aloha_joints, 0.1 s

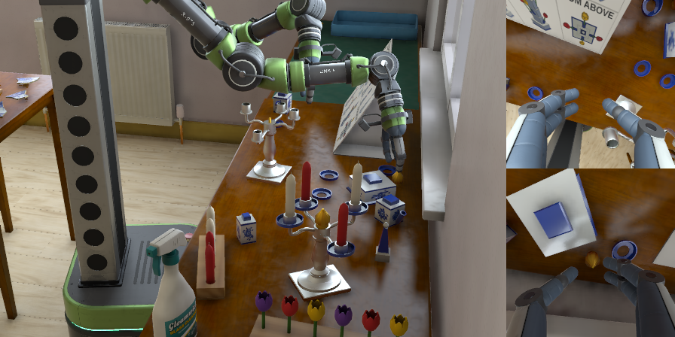R joints 6 37 59 -38 -82 -95, 719 -351 794, 15 1 -99, -6 100 0, 37, tips 0 -27 146, 12 26 146, -12 27 146. L joints -34 28 93 32 -95 134, 516 -144 898, 0 0 -100, 0 -100 0, 34, tips 0 26 145, 12 -25 147, -12 -25 147. Torso joints 551. Base. Camera 291 -1853 1578, 4 88 -47, 100 -5 0
[-0.595, 0.488, 1.620, 0.563, -1.651, 2.342, 0.27, 0.000, 0.026, 0.145, 0.012, -0.025, 0.147, -0.012, -0.025, 0.147, 0.101, 0.650, 1.028, -0.672, -1.433, -1.662, 0.29, 0.000, -0.027, 0.146, 0.012, 0.026, 0.146, -0.012, 0.027, 0.146, 0.551, 0.000, 0.000, 0.000]

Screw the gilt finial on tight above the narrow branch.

[-0.595, 0.488, 1.620, 0.563, -1.651, 2.342, 0.27, 0.000, 0.026, 0.145, 0.012, -0.025, 0.147, -0.012, -0.025, 0.147, 0.094, 0.733, 0.906, -0.673, -1.426, -1.775, 0.29, 0.000, -0.027, 0.146, 0.012, 0.026, 0.146, -0.012, 0.027, 0.146, 0.551, 0.000, 0.000, 0.000]
